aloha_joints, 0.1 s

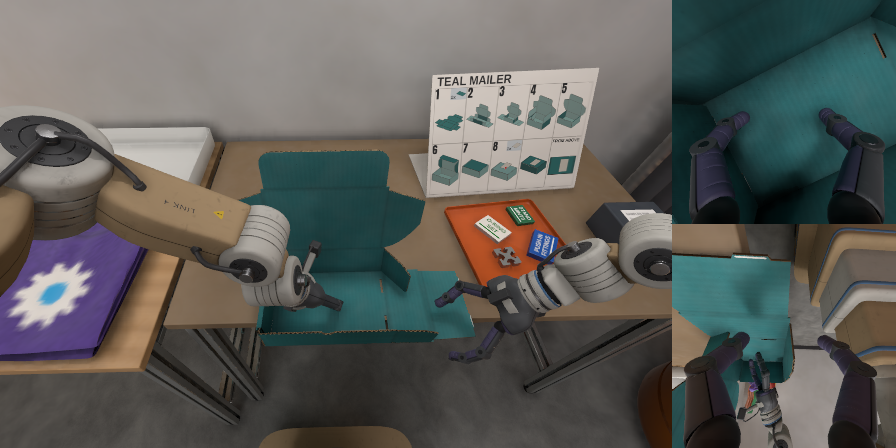R joints 85 58 -123 109 -27 12 -43, 314 -212 49, -1 62 -78, -100 -1 0, 81, tips 0 -49 146, 0 48 147. L joints 88 -1 -125 95 -47 -29 -112, 400 36 18, 38 -17 -91, -41 -91 -1, 82, tips 0 50 146, 0 -49 146. Torso joints 533. Base. Head -1 49. Camera 94 -4 599, 65 -1 -76, -2 -100 0
[1.536, -0.018, -2.174, 1.654, -0.820, -0.504, -1.954, 0.65, 0.000, 0.050, 0.146, 0.000, -0.049, 0.146, 1.484, 1.005, -2.143, 1.909, -0.469, 0.207, -0.758, 0.64, 0.000, -0.049, 0.146, 0.000, 0.048, 0.147, 0.533, 0.000, 0.000, 0.000, -0.022, 0.861]

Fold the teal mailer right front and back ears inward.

[1.518, -0.020, -2.185, 1.631, -0.802, -0.501, -1.972, 0.67, 0.000, 0.050, 0.146, 0.000, -0.049, 0.147, 1.461, 0.965, -2.119, 1.911, -0.462, 0.174, -0.666, 0.65, 0.000, -0.050, 0.146, 0.000, 0.049, 0.147, 0.532, 0.000, 0.000, 0.000, -0.022, 0.861]
